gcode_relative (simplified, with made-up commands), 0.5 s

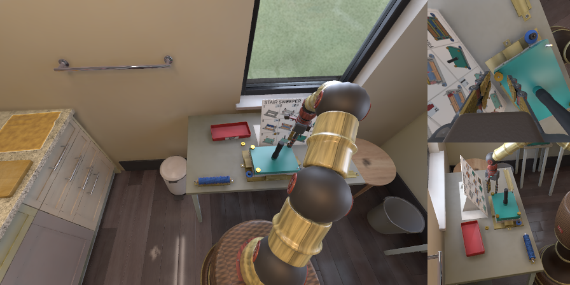R 539 -437 120, 0 0 -100, -74 68 0, 42. Base. Camera 50 165 951, 58 -16 -80, -27 -96 0

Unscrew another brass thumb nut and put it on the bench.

G91 G1 X0.4 Y0.3 Z-16.6 A-0.1 B-0.4 C0.0 S12.8
